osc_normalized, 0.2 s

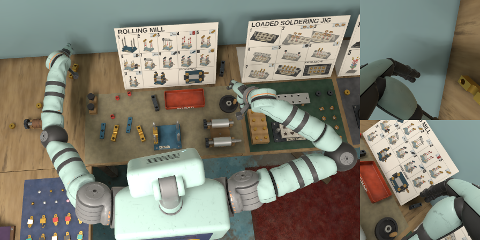R 410 -267 271, 0 0 -100, 94 34 0, 81, tips 13 -10 103, 18 89 104, 3 90 105. L 721 413 121, 16 44 -88, -93 36 0, 81, tips 13 10 103, 17 -88 104, 3 -90 105. Base. Camera -26 -16 1364, 32 -3 -95, -9 -100 1

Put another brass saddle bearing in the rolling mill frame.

[0.000, 0.000, 0.000, 0.000, 0.000, 0.000, -1.00, 0.000, 0.000, 0.000, 0.000, 0.000, 0.000, 0.000, 0.000, 0.000, 0.002, -0.002, -0.143, 0.000, 0.000, 0.000, -1.00, 0.000, 0.000, 0.000, 0.000, 0.000, 0.000, 0.000, 0.000, 0.000, 0.000, 0.000, 0.000]
